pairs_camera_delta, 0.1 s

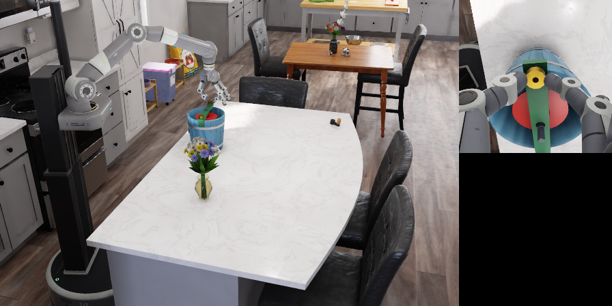R -108 -305 2753, 1 89 46, 95 14 -29, 20, tips 0 -23 176, 30 102 173, 0 21 178, -30 95 176. Base. Camera 1234, -1 -89 -46

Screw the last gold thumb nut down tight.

position x=-1 y=+0 z=+0 rotation rx=-0.1 ry=+24.0 rz=+12.3 grip=-15 thumb thumb_x=+0 thumb_y=+6 thumb_z=-2 index index_x=+0 index_y=-2 index_z=+1 middle middle_x=+0 middle_y=-9 middle_z=-3 ring ring_x=+0 ring_y=+0 ring_z=+0 | base forward=+0 left=+0 turn_left=+0.0
